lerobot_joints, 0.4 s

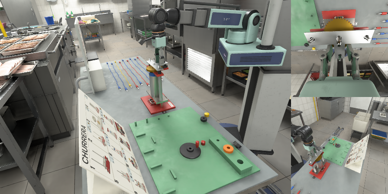R joints -36 99 62 62 0 -99 6, 517 341 256, 1 0 -100, 51 -86 0, 42. Torso joints 703. Base. Camera 372 1265 568, 22 -84 -49, -97 -20 -9
{"j1.pos": -36.2, "j2.pos": 98.9, "j3.pos": 62.2, "j4.pos": 62.2, "j5.pos": -0.3, "j6.pos": -98.7, "j7.pos": 5.8, "grip.pos": 44, "t1.pos": 702.8, "forward.pos": 0.0, "left.pos": 0.0, "turn_left.pos": 0.0}

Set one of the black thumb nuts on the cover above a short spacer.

{"j1.pos": -36.3, "j2.pos": 101.0, "j3.pos": 63.9, "j4.pos": 63.9, "j5.pos": -0.3, "j6.pos": -100.8, "j7.pos": 5.9, "grip.pos": 44, "t1.pos": 702.8, "forward.pos": 0.0, "left.pos": 0.0, "turn_left.pos": 0.0}
